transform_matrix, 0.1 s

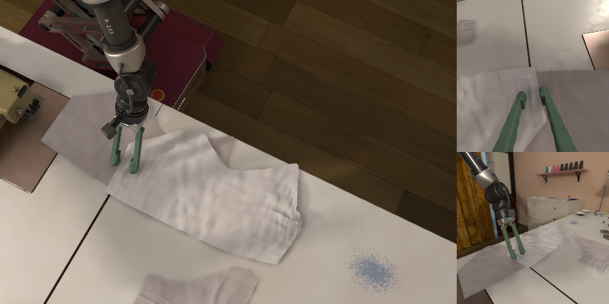R 435 -473 798, 4 -42 -91, -99 -11 1, 30. Camera 812 -775 2105, -13 32 -94, 87 48 4
matrix: 0.103 -0.994 0.037 0.435 -0.902 -0.109 -0.418 -0.473 0.419 0.010 -0.908 0.798; gripper: 0.030

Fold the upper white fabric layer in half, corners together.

matrix: 0.103 -0.994 0.036 0.434 -0.902 -0.109 -0.418 -0.473 0.419 0.011 -0.908 0.797
